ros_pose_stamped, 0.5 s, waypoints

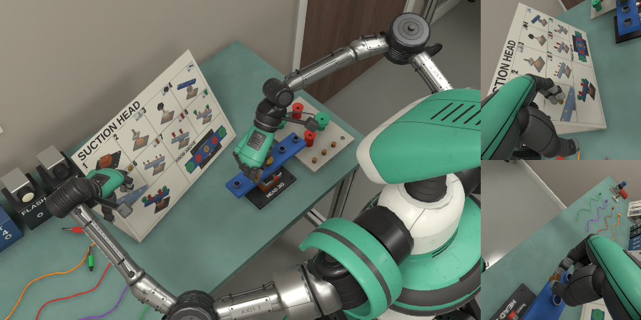R 388 114 996, -1 2 -100, -25 97 2, 1, tips 15 35 124, 16 58 125, 6 45 63, -10 43 56, -22 42 51. L 521 419 1052, 1 0 -100, -51 86 0, 65, tips 15 -7 125, 24 -87 126, 7 -87 125, -10 -41 66, -21 -39 59. Base. Camera -102 610 2099, 41 -37 -83, -68 -74 -1
right_pose: {position: {x: 0.3878, y: 0.1140, z: 0.9959}, orientation: {x: 0.125, y: -0.992, z: -0.010, w: 0.004}}
right_gripper: {position: 0.0009}
right_thumb: {thumb_x: 0.0152, thumb_y: 0.0353, thumb_z: 0.1237}
right_index: {index_x: 0.0159, index_y: 0.0577, index_z: 0.1251}
right_middle: {middle_x: 0.0065, middle_y: 0.0447, middle_z: 0.0630}
right_ring: {ring_x: -0.0101, ring_y: 0.0431, ring_z: 0.0559}
right_little: {little_x: -0.0220, little_y: 0.0420, little_z: 0.0510}
left_pose: {position: {x: 0.5208, y: 0.4191, z: 1.0518}, orientation: {x: -0.265, y: 0.964, z: -0.001, w: 0.003}}
left_gripper: {position: 0.0650}
left_thumb: {thumb_x: 0.0150, thumb_y: -0.0068, thumb_z: 0.1246}
left_index: {index_x: 0.0240, index_y: -0.0869, index_z: 0.1258}
left_middle: {middle_x: 0.0065, middle_y: -0.0867, middle_z: 0.1254}
left_ring: {ring_x: -0.0098, ring_y: -0.0406, ring_z: 0.0660}
left_little: {little_x: -0.0214, little_y: -0.0387, little_z: 0.0595}
base: {forward: 0.0000, left: 0.0000, turn_left: 0.000}

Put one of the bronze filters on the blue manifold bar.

right_pose: {position: {x: 0.4164, y: 0.1547, z: 0.9975}, orientation: {x: 0.097, y: -0.995, z: -0.012, w: 0.001}}
right_gripper: {position: 0.0000}
right_thumb: {thumb_x: 0.0160, thumb_y: 0.0453, thumb_z: 0.1203}
right_index: {index_x: 0.0176, index_y: 0.0483, index_z: 0.1216}
right_middle: {middle_x: 0.0065, middle_y: 0.0447, middle_z: 0.0629}
right_ring: {ring_x: -0.0104, ring_y: 0.0425, ring_z: 0.0560}
right_little: {little_x: -0.0216, little_y: 0.0420, little_z: 0.0511}
left_pose: {position: {x: 0.5205, y: 0.4187, z: 1.0514}, orientation: {x: -0.265, y: 0.964, z: -0.001, w: 0.003}}
left_gripper: {position: 0.0652}
left_thumb: {thumb_x: 0.0150, thumb_y: -0.0071, thumb_z: 0.1246}
left_index: {index_x: 0.0240, index_y: -0.0871, index_z: 0.1258}
left_middle: {middle_x: 0.0065, middle_y: -0.0864, middle_z: 0.1255}
left_little: {little_x: -0.0212, little_y: -0.0386, little_z: 0.0595}
base: {forward: -0.0001, left: 0.0000, turn_left: 0.000}
